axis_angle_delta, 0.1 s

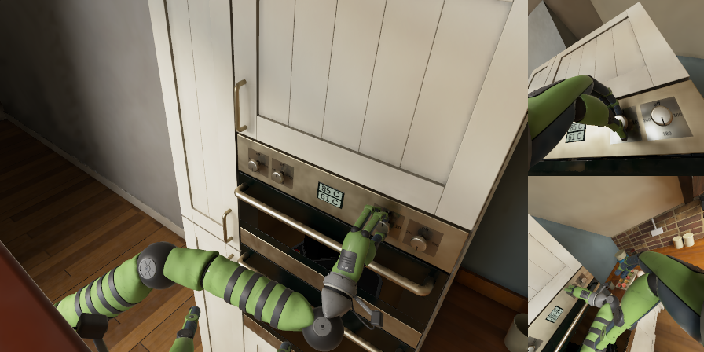R 542 -45 1633, 49 76 -43, 84 -54 0, 118, tips 15 -28 141, 23 110 144, 6 110 144. L 866 228 1535, 72 68 -13, 9 -29 -95, 29, tips 15 -19 147, 22 -63 143, 6 -64 143. Camera 542 -334 2107, 10 80 -59, 99 -11 1

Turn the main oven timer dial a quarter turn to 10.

right position: 0.0 0.0 0.0
left position: 0.1 0.1 0.1; rotation: 0.46 -0.81 0.36 0.1; gripper: 1.1; thumb: 0.3 -4.2 -0.4; index: -0.2 2.3 -0.9; middle: -0.1 1.2 -0.4
